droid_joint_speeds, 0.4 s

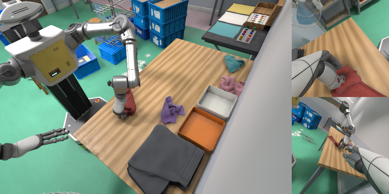R joints 44 99 -44 119 137 -47 -54, 509 -350 920, 7 20 -98, 32 92 21, 39, tips 30 105 101, 29 155 104, 5 166 110, -18 153 110. L joints 100 40 -113 81 -57 46 148, 610 49 823, -8 35 -93, -22 91 36, 9, tips 18 -42 131, 24 -66 134, 7 -70 134, -11 -69 131. Torso joints 604. Base. Camera 1083 -253 1601, -42 47 -78, 80 60 -7

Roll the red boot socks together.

[0.00, 0.00, 0.00, 0.00, 0.00, 0.00, 0.00, 0.62, 0.000, 0.000, 0.000, 0.000, 0.000, 0.000, 0.000, 0.000, 0.000, 0.000, 0.000, 0.000, 0.08, -0.13, -0.09, -0.10, 0.00, 0.18, 0.06, 1.00, 0.002, -0.006, -0.001, -0.002, 0.005, -0.001, 0.000, 0.006, 0.001, 0.000, 0.006, 0.000, 0.000, 0.000, 0.000, 0.000]
